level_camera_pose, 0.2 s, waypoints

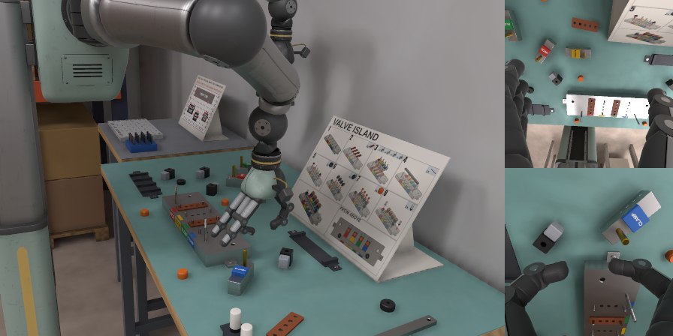R 37 436 871, 0 100 1, -85 0 -52, 39, tips 0 -30 128, 23 103 129, 0 27 131, -23 102 130. L 78 215 1276, 0 100 0, 43 0 -91, 126, tips 0 76 145, 23 -74 147, 0 -74 147, -23 -74 147. Base. Camera 534, 1 32 95, 100 -4 0
R509609468500600501415500448039t500500500i500500500m500500500r500500500 L520554569500600500543500409126t500500500i500500500m500500500r500500500 B500500500

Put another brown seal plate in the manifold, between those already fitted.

R513612454501600500401501484039i500501500m500501500r500502499
